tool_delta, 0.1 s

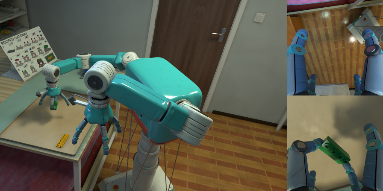R -402 835 1063, 0 100 0, -17 0 99, 57, tips 0 -39 123, 75 0 122, 0 31 122, -75 0 122. L -73 522 530, 0 100 -1, -47 0 88, 126, tips 0 73 123, 73 0 123, 0 -73 123, -73 0 123. Base. Camera 1702, 8 55 83, 99 -14 0

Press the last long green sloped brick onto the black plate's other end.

R480562489499499485485t500532487i500500500m500459475r499500500 L500500500 B500500500
